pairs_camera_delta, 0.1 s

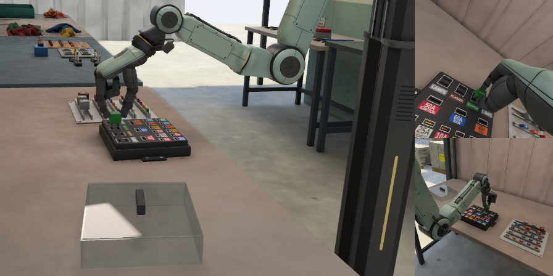R -230 -67 1319, -7 95 29, -96 1 -28, 10, tips 19 35 149, 22 75 150, 8 53 76, -14 51 67. Base. Camera 1269, 6 -95 -29

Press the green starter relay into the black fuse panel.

position x=+0 y=+0 z=+0 rotation rx=+0.1 ry=+0.0 rz=+0.1 grip=-10 thumb thumb_x=+1 thumb_y=+16 thumb_z=-4 index index_x=+1 index_y=-15 index_z=-4 middle middle_x=+0 middle_y=+0 middle_z=+0 ring ring_x=+0 ring_y=+0 ring_z=+0 | base forward=+0 left=+0 turn_left=+0.0
